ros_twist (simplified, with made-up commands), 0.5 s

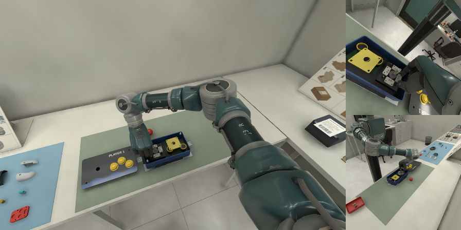R 473 -47 50, 0 -4 -100, -100 -4 0, 4, tips 15 33 124, 16 61 125, 6 43 73, -10 41 65, -22 40 58. Base. Head -20 46. Camera 130 -30 607, 65 -24 -72, -34 -94 0

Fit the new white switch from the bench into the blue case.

twist: {linear: {x: 0.000, y: 0.001, z: 0.035}, angular: {x: 0.00, y: 0.00, z: 0.00}}
gripper: {position: 0.010}
thumb: {thumb_x: 0.000, thumb_y: 0.000, thumb_z: 0.000}
index: {index_x: -0.001, index_y: 0.003, index_z: 0.000}
middle: {middle_x: -0.001, middle_y: 0.002, middle_z: 0.002}
ring: {ring_x: 0.000, ring_y: 0.000, ring_z: 0.000}
little: {little_x: 0.001, little_y: -0.002, little_z: 0.002}
cmd_vel: {linear: {x: 0.000, y: 0.000}, angular: {z: 0.000}}
head: {pan: 0.00, tilt: 0.00}
